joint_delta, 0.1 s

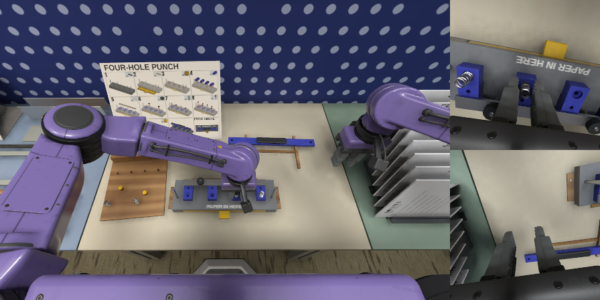R joints 141 75 34 124 -55 -94 70, 410 -324 217, 0 0 -100, 0 100 0, 29. L joints 87 11 68 102 -75 -82 117, 371 -39 74, 0 0 -100, 0 100 0, 21. Torso joints 819. Base. Head 0 57. Camera 120 0 721, 54 0 -84, 0 -100 0

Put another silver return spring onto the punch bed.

R500500500500500500500501 L502500501501503499500506 B500500500
